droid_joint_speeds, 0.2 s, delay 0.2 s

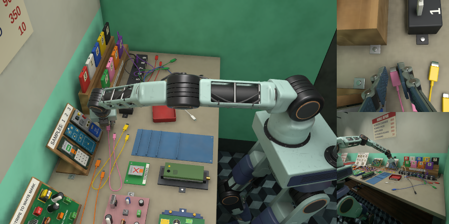R joints -2 75 -42 63 19 44 -111, 628 -331 28, -1 -46 -89, -100 4 -1, 23. Torso joints 397. Base. Camera 547 647 1044, -13 -69 -71, -98 18 0

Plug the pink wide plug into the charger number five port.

[-0.01, -0.04, 0.00, 0.04, -0.01, 0.00, -0.01, 0.83, 0.000, 0.000, 0.000, 0.00]
